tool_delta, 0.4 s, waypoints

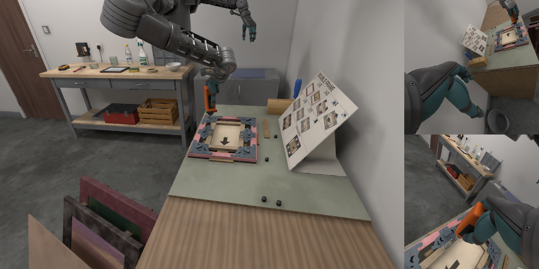R 23 359 876, -6 100 1, -24 -3 97, 36, tips 17 20 124, 24 71 126, 6 71 125, -10 44 56. L 294 196 1528, 1 100 0, -39 1 92, 80, tips 14 0 125, 23 -94 126, 6 -94 125, -10 -40 66. Base. Camera 1392, -2 52 86, 100 5 0

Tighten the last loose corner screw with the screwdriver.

R500500494500500501485t500534489i498482495m499484495r500499500 L500500500500499500501t500499500i500500500m500500500r500500499 B500500500
